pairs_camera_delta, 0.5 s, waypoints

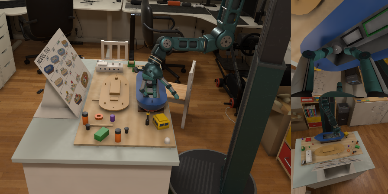R 41 -1 1286, 9 93 37, 89 -24 38, 96, tips 0 -30 152, 21 12 154, -99 57 134. Base. Camera 716, 6 -86 -51

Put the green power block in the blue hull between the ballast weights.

position x=+1 y=-2 z=+0 rotation rx=+0.1 ry=-0.4 rz=-0.4 grip=+5 thumb thumb_x=+0 thumb_y=-8 thumb_z=+0 index index_x=+1 index_y=+0 index_z=-1 middle middle_x=+0 middle_y=+0 middle_z=+0 | base forward=+0 left=+0 turn_left=+0.0
